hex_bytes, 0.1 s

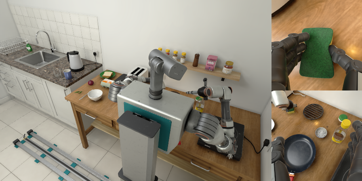R 463 761 1075, -10 57 81, 99 0 12, 126, tips 0 -75 145, 23 74 147, 0 74 147, -23 74 147. L 172 1065 1487, -24 76 61, 97 14 21, 41, tips 0 30 144, 23 -22 146, 0 -28 147, -23 -30 147. Base. Camera 1948, 0 57 82, 100 1 0

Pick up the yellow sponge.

800800800800800800000800800800800800800800800800800800800800800800800800800C8080081480E80080080080080180C8007EB808800800800
